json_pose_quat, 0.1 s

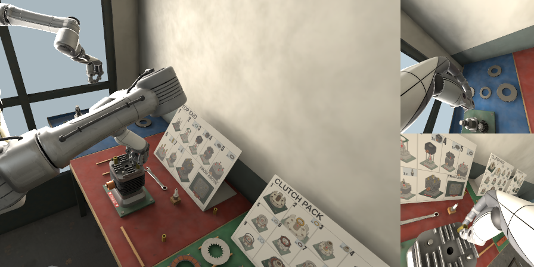R 489 -26 1047, 0 0 -100, 67 -74 0, 0, tips 16 38 134, 18 62 135, 7 47 74, -11 43 65. L 503 439 1169, 0 0 -100, -87 -50 0, 0, tips 19 -45 122, 20 -58 124, 7 -47 74, -11 -45 65. Base. Camera 155 -748 1757, 53 62 -58, 80 -59 11
{"right": {"position": [0.489, -0.026, 1.047], "rotation": [0.001, -0.933, -0.360, 0.001], "gripper": 0.000, "thumb": [0.016, 0.038, 0.134], "index": [0.018, 0.062, 0.135], "middle": [0.007, 0.047, 0.074], "ring": [-0.011, 0.043, 0.065]}, "left": {"position": [0.503, 0.439, 1.169], "rotation": [0.000, -0.867, 0.499, -0.002], "gripper": 0.000, "thumb": [0.019, -0.045, 0.122], "index": [0.020, -0.058, 0.124], "middle": [0.007, -0.047, 0.074], "ring": [-0.011, -0.045, 0.065]}, "base": [0.000, 0.000, 0.000]}

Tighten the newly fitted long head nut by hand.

{"right": {"position": [0.490, -0.024, 1.047], "rotation": [0.000, -0.991, -0.132, -0.002], "thumb": [0.018, 0.055, 0.128], "index": [0.020, 0.047, 0.130], "middle": [0.007, 0.047, 0.071], "ring": [-0.011, 0.044, 0.063]}, "left": {"position": [0.504, 0.439, 1.169], "thumb": [0.019, -0.046, 0.121], "index": [0.020, -0.055, 0.123], "ring": [-0.010, -0.045, 0.066]}}
